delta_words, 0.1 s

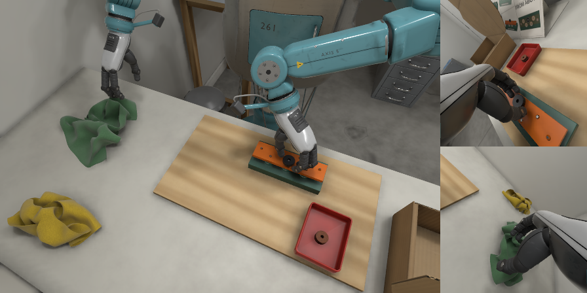R -272 463 524, -1 100 2, -46 1 -89, 60, tips 15 9 125, 21 84 125, 4 84 126. L 138 512 309, 0 100 0, -67 0 74, 32, tips 16 -24 124, 24 -71 125, 6 -70 125. Base. Camera 592, -4 83 56, 100 5 0

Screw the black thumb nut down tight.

R tipaway 0 open 1t500499500i500501500m500500500 L down 1 away 1 ccw 25 close 1t500499500i500500500m500500500 B500500500
